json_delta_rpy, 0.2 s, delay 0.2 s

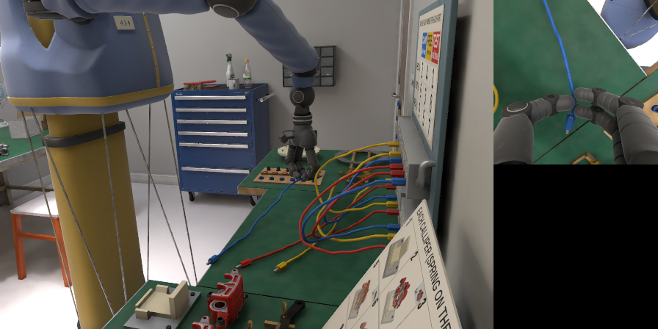R 669 105 76, 2 -4 -100, -78 63 -4, 0, tips 0 -13 158, 15 7 160, -15 9 160. Base. Camera 1048 -1068 499, -42 86 -29, 90 43 -5

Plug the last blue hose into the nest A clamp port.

{"arm": {"position": {"x": 51.2, "y": 11.0, "z": 7.8}, "rotation": {"roll": -0.6, "pitch": -1.6, "yaw": -9.0}}}
